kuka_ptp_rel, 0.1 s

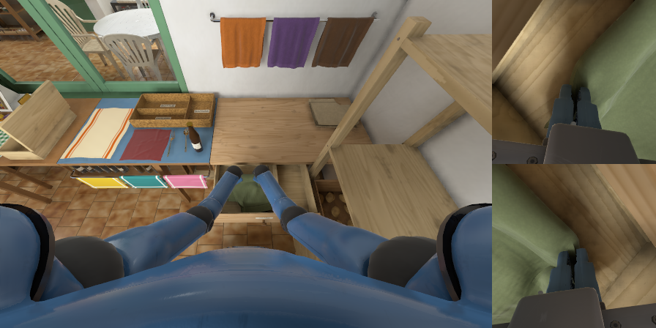R joints -18 21 48 -11 -48 -34, 589 -85 709, 38 -3 -92, 78 -53 34, 8. L joints -21 21 47 -12 -49 -31, 584 64 709, 38 2 -93, -78 -53 -33, 8. Torso joints 727. Base. Head 0 58. Camera 99 0 1639, 53 0 -85, 0 -100 0

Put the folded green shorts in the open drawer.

R: PTP_REL {A1 0.04, A2 0.85, A3 -2.18, A4 -0.28, A5 1.31, A6 0.37}
R: GRIP(4.4)
L: PTP_REL {A1 0.10, A2 0.71, A3 -1.91, A4 -0.22, A5 1.20, A6 0.26}
L: GRIP(7.9)
